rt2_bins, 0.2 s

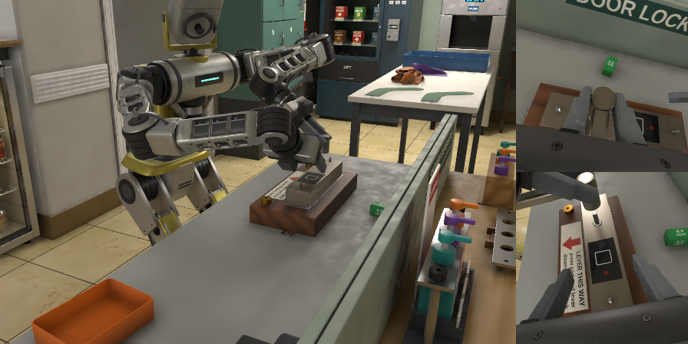R 534 -146 133, -14 78 -62, 98 18 0, 74. L 513 -29 161, 78 14 -61, 18 -98 0, 27. Base. Camera 1082 -1039 493, -57 75 -34, 79 61 0

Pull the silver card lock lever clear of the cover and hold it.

0 128 128 128 128 128 128 84 125 137 128 128 128 129 254 128 128 128
